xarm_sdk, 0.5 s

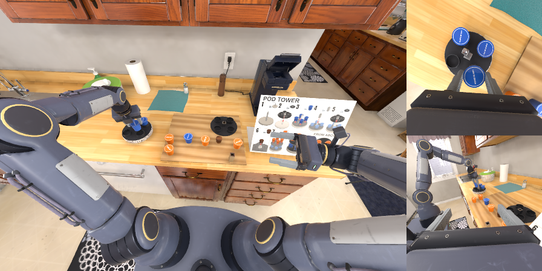R 332 -217 1163, 26 95 -18, 96 -28 -7, 110. L 525 407 1035, 28 12 -95, 38 -93 0, 50. Base. Camera 48 6 1548, 63 5 -77, 8 -100 0
right.set_servo_cartesian([332.4, -216.8, 1163.0, -158.0, -78.8, 52.1])
right.set_gripper_position(850)
left.set_servo_cartesian([524.7, 406.6, 1034.6, -179.8, -17.5, 22.1])
left.set_gripper_position(384)
base.move(0.0, 0.0, 0.0)

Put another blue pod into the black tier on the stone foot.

right.set_servo_cartesian([332.5, -216.8, 1163.0, -158.3, -78.8, 52.4])
left.set_servo_cartesian([524.9, 406.8, 991.5, -179.8, -17.5, 22.0])
left.set_gripper_position(370)
